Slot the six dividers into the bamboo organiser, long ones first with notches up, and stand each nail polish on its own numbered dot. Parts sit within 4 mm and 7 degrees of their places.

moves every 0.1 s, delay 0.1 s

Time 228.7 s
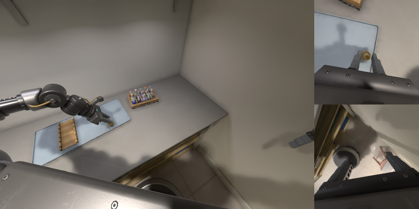C547 R641596283500600500599500484110e651509225 L425635340537590524555500416030e353558286 E510548

L500500500499500500470
hold
hold
hold
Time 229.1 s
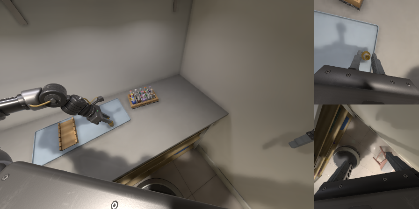C547 R641596283500600500599500484110e651509225 L425635340537590523554500416022e353558287 E510548

hold
hold
L500495500
L500488500
L501475500
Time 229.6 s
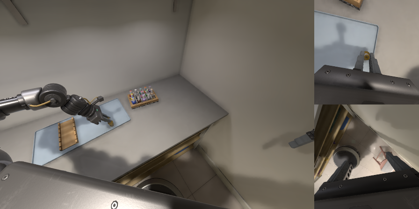C547 R641596283500600500599500484110e651509225 L425634340537590523554500416016e353558287 E510548

L502462501e498484500
L507455506
L516456514500499500500
L527464524500497500500
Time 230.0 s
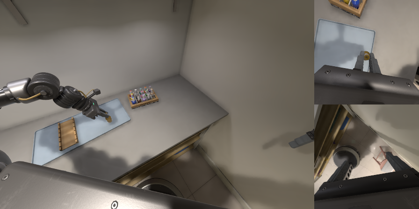C547 R641596283500600500599500484110e651509225 L426620341537590524555500416016e353553287 E510548

L535475531500496500500
L539485535500496500500
L540492536500495500500
L540494535500495500500
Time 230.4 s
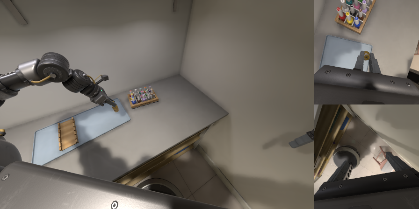C547 R641596283500600500599500484110e651509225 L437610350536590525558500418016e363550303 E510548

Re501500500 L541495535501495500500e540491537
L541496535501495500500e541485533
L540496536501494500500
L540496536501494500500
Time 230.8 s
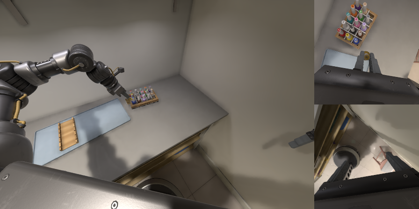C547 R641596283501600500599500484110e651510225 L456608367534590528564499423016e380547319 E510548

L540496536501495500500
L540497535500495500500
L540498535500495500500
L540500535501495500500
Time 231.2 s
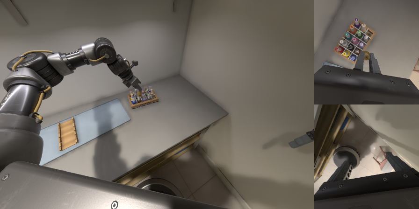C547 R641596283500600500599500484110e651510225 L473606382531590530570499428016e400545330 E510548

L538505534501495500500
L531508529501496500500
L522510521
L513509513501498500500
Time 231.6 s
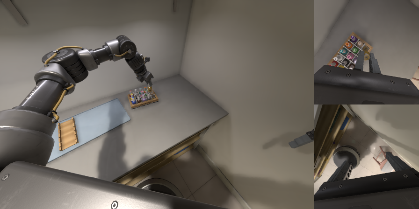C547 R641596283500600500599500484110e651509225 L488607396529590532574500433016e420544337 E510548

L506506507
L502503503
L500503500
hold
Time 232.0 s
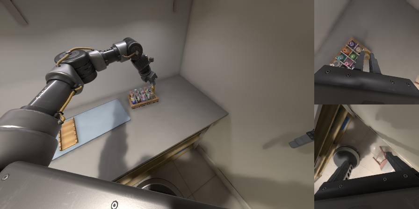C547 R641596283500600500599500484110e651510225 L493610400528590533576500435016e426545338 E510548

L499501500
hold
L500500500
hold
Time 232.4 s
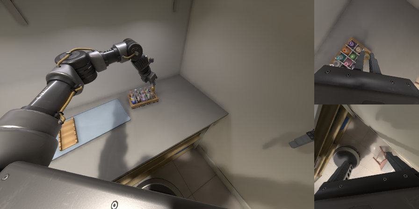C547 R641596283500600500599500484110e651510225 L493611400529590533576500435016e426546338 E510548

hold
L500507499
L500516499
L500527499
L500533500
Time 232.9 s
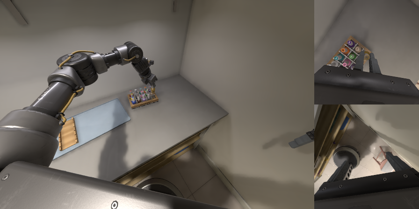C547 R641596283500600500599500484110e651510225 L493615399529590533576500435016e426548338 E510548

L500534500
L499529500
L500523500
L500518499
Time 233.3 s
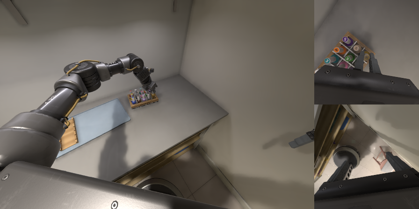C547 R641596283500600500599500484110e651510225 L493629399528590533576500435016e427556337 E510548

L500513499
L500507500
L500502500
hold
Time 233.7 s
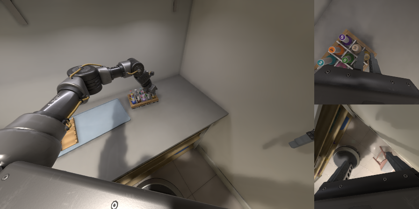C547 R641596283500600500599500484110e651510225 L493633399529590533576500435016e427559337 E510548

hold
L500501500499500500510
L500501500499500500508
hold
hold
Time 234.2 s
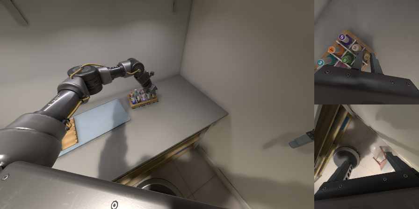C547 R641596283500600500599500484110e651510225 L493633399528590533576500435025e428559337 E510548

L500496500
L500489499
L499479499
L499470498
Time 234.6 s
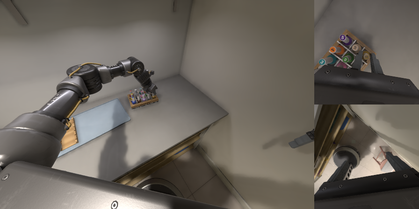C547 R641596283500600500599500484110e651510225 L493631399528590533576500435024e427558337 E510548

L496464492500500500540
L493460482500500500540
L488463471500500500540
L484471462500500500540
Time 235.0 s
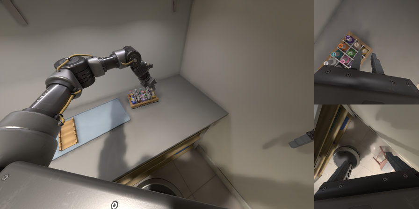C547 R641596283500600500599500484110e651510225 L491616394529590533576500435034e422551337 E510548

L483480460500500500528
L484485462e471489492
L488490470e478486493
L492494480e487484495
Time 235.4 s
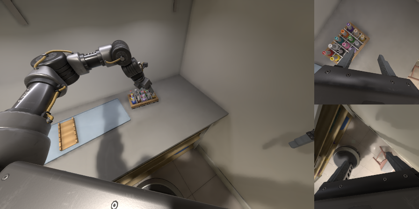C547 R641596283500600500599500484110e651510225 L484607379529590534576500435070e410546334 E510548

L496497488
L498498493
L498499496
hold
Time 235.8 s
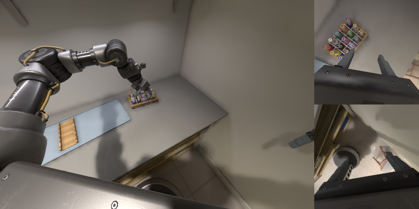C547 R641596283500600500599500484110e651510225 L483606374529590533576500435070e405542333 E510548

hold
hold
hold
hold
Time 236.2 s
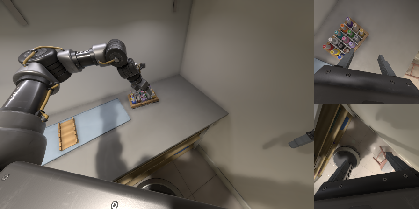C547 R641596283500600500599500484110e651510225 L482606374529590533576500435070e405542333 E510548

hold
hold
hold
hold
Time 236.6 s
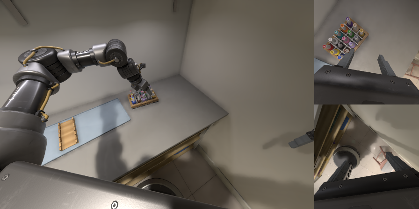C547 R641596283500600500599500484110e651510225 L483606374529590533576500435070e405542333 E510548

hold
hold
L500500500
done
